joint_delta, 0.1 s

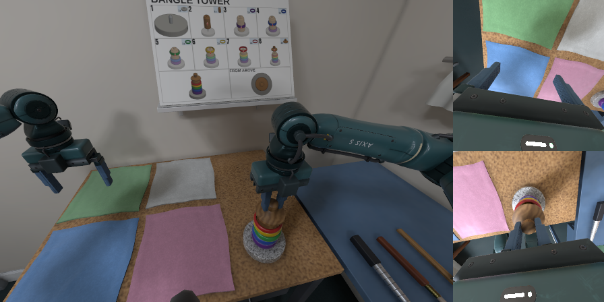R joints 85 52 -75 128 -86 100 -104, 347 -178 972, 1 0 -100, 0 -100 0, 26. L joints 94 51 -86 90 92 -97 39, 501 285 981, 0 0 -100, 0 -100 0, 110. Torso joints 361. Base. Head -12 35. Camera 115 -18 1307, 80 -17 -57, -21 -98 0

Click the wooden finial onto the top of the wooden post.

R491499491496490497496474 L500498500497500499499500 B500500500 E500501
